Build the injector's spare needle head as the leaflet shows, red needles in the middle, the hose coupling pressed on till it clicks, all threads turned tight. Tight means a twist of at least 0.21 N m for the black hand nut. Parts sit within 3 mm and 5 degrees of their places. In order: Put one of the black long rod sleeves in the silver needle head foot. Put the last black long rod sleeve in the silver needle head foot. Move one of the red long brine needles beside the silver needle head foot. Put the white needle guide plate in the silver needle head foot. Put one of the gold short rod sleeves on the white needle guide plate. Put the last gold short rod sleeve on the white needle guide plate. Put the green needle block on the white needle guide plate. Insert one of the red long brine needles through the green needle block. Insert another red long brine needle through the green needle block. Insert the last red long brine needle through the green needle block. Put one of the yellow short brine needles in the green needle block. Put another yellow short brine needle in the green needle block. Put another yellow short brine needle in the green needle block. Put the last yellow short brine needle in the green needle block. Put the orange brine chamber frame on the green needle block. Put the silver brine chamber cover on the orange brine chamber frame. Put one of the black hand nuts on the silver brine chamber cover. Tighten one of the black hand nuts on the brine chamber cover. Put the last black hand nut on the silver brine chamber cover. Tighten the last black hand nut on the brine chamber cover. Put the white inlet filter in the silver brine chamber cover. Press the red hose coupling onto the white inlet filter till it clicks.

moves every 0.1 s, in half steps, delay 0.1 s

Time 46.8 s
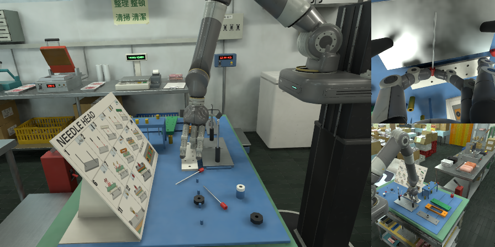C520 R506606468493599487483486402005t500483658i530610669m500512660r470604672e546446485

R500416500e557440484
R500394500i500496502e573430483
R500382500500500500500i500495502e585428484
R500376500e593434484
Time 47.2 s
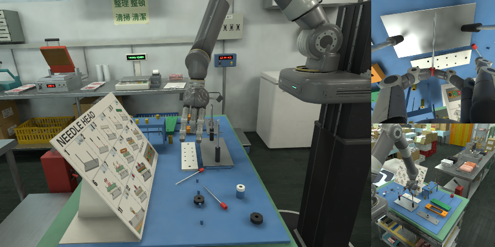C520 R506586468492599487483486402005t500483658i530604672m500512660r470599675e558434482

R502378499499502498500i500495502e591444485
R503388498499508498500i500494503
R504408492501520497500
R510432486501532497500
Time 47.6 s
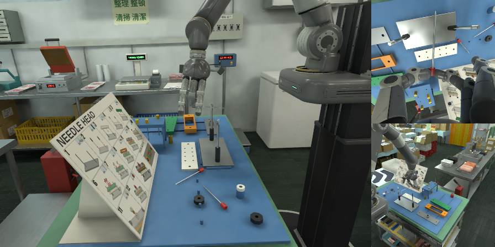C520 R506561468491599487479486403005t500483658i530597675m500512660r470599675e578421479

R514458481499546498500
R519480478499558498500
R520492477500564500500
R519498475502564499500
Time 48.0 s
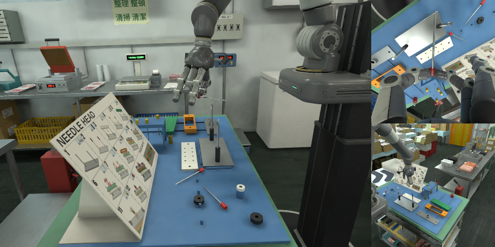C520 R510553464488599491444485418005t500483658i530595676m500512660r470599675e589417475

R519500475500564500500
R521500474500564500500
R521498474500564500500
R521500474500564500500
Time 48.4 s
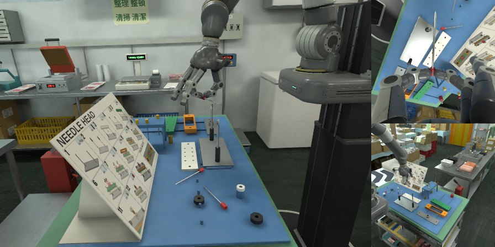C520 R514553458485599498412485454005t500483658i530595676m500512660r470599675e594415471

R521500474500564500500
R519500475500564500500
R521500474500566500500
R521500474500568500500
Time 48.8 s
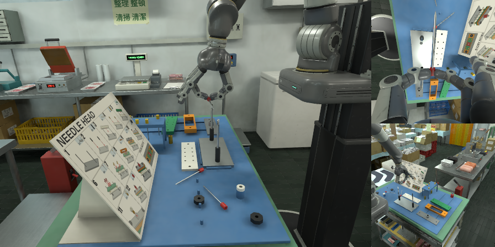C520 R519553453485599505401485501005t500483658i530595676m500512660r470599675e597415468

R521500474500568500500
R520500472500568500500
R520500472500568500500
R521500474500568500500
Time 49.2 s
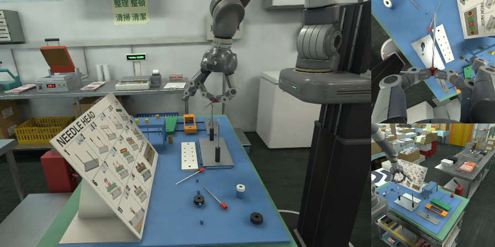C520 R523553447490599512415485551005t500483658i530595676m500512660r470599675e597415464

R521500474500568500500
R521500474500568500500
R519500475500568500500
R519500475500566500500
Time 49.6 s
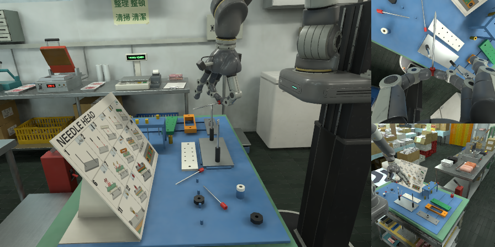C520 R528553441497599516452485586005t500483658i530595676m500512660r470599675e596416460

R519500475500566500500
R521500474499568498500
R521502474499568498500
R519500475500566500500
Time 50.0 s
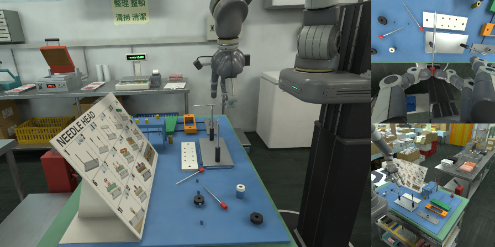C520 R533553435505599515502485599005t500483658i530595676m500512660r470599675e595417456

R520500477500566500500
R520500477500568500500
R519500475500568500500
R521500474499568498500
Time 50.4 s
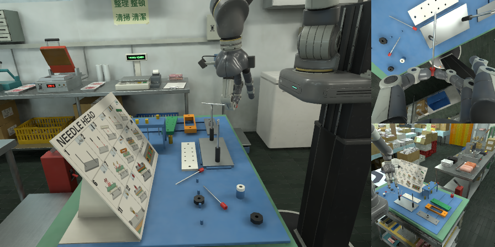C520 R538553430512599511551485585005t500483658i530595676m500512660r470599675e595418454

R522500476499568498500
R522500478500566500500
R520504479500564500500e512498492
R519510478500562500500
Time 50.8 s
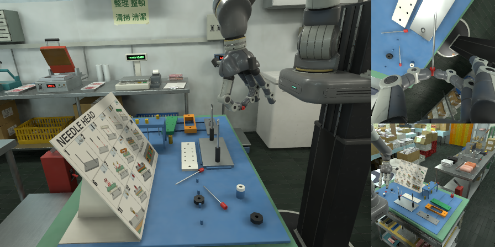C520 R542553424516599503586485548005t500483658i530595676m500512660r470599675e597418453

R515528480500552500500
R514550486499540498500e492514462
R511576491499528498500e485530428
R506600494500514500500e478548399
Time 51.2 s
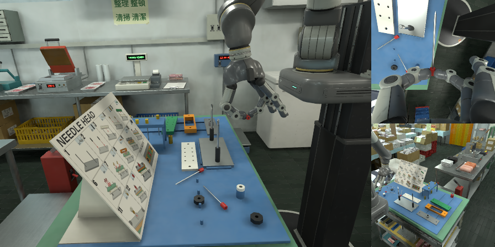C520 R546561420517599497598484514005t500483658i530595676m500512660r470599675e597419448

R502614499498506501500e466564392
R498618501
R498614504
R499606503
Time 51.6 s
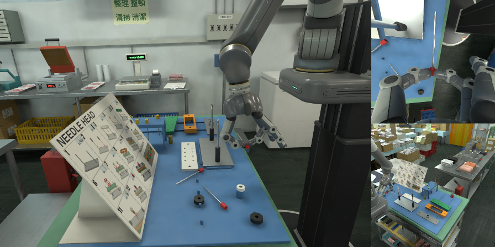C520 R546586419517598496598483509005t500483658i530595676m500512660r470599675e589432426

R501588502
R503568501
R500550500
R500534500
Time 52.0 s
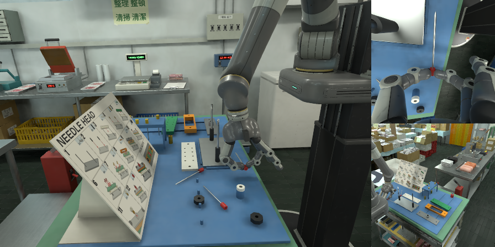C520 R546604420517598496598484509005t500483658i530595676m500512660r470599675e576445419

R500522500
R501512502501500502500
R501506502
hold
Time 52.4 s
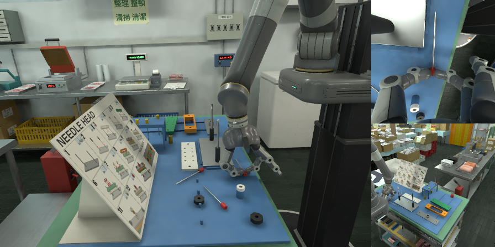C520 R546609420516599497598484509005t500483658i530595676m500512660r470599675e572449417

hold
hold
Rt500502499m500497499
Rt500501500m500499500
Rt500498500m500502500
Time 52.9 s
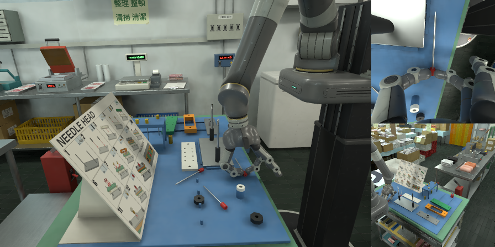C520 R546609420516599497598484509005t500483658i530595676m500512660r470599675e572449417

Rt500497500m500503500
Rt500495500m500505500
Rt500495500i500514492m500507500r500512492
Ri500519489r500519488
